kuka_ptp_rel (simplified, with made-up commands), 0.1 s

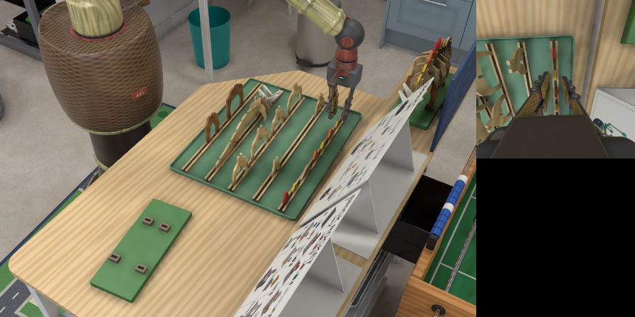R joints -29 63 16 47 0 55 -78, 727 379 74, 0 0 -100, 96 28 0, 26. Torso joints 294. Base. Camera 1472 -710 1171, -53 47 -71, 69 72 -3

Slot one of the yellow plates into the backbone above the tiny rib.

PTP_REL {A1 0.12, A2 0.04, A3 0.49, A4 0.23, A5 0.40, A6 -1.29, A7 0.13}
